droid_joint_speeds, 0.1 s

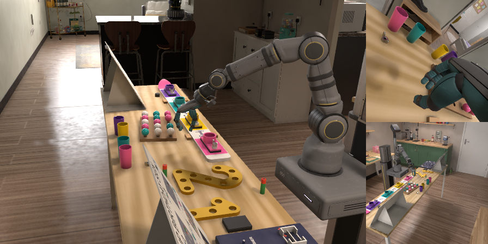R joints 14 11 -16 109 7 23 -6, 487 -216 90, 1 -1 -100, 88 -48 1, 23, tips 12 21 104, 17 57 105, 3 57 105. Torso joints 430. Base. Camera 844 947 589, -27 -89 -36, -96 28 2

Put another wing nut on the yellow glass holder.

[-0.75, 0.74, -0.39, -0.90, -0.53, 0.55, 1.55, 0.71, 0.000, 0.000, 0.000, 0.000, 0.000, 0.000, 0.000, 0.000, 0.000, 0.000, 0.000, 0.000, 0.00]
